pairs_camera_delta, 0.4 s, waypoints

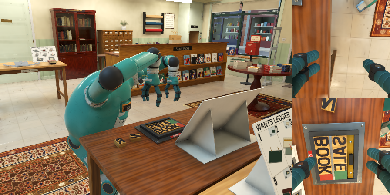R 28 18 1113, -3 95 31, -58 -27 77, 83, tips 0 -51 145, 12 49 146, -12 50 147. L 170 -2 1444, -2 96 29, -58 -25 78, 70, tips 0 44 146, 12 -43 146, -12 -43 146. Base. Camera 529, 2 -95 -30

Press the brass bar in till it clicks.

R: position x=-3 y=-3 z=-8 grip=+1 thumb thumb_x=+0 thumb_y=+0 thumb_z=+0 index index_x=+0 index_y=+0 index_z=+0 middle middle_x=+0 middle_y=+0 middle_z=+0 | L: position x=+0 y=+0 z=+0 grip=+1 thumb thumb_x=+0 thumb_y=+0 thumb_z=+0 index index_x=+0 index_y=+0 index_z=+0 middle middle_x=+0 middle_y=-1 middle_z=+0 | base forward=+0 left=+0 turn_left=+0.0
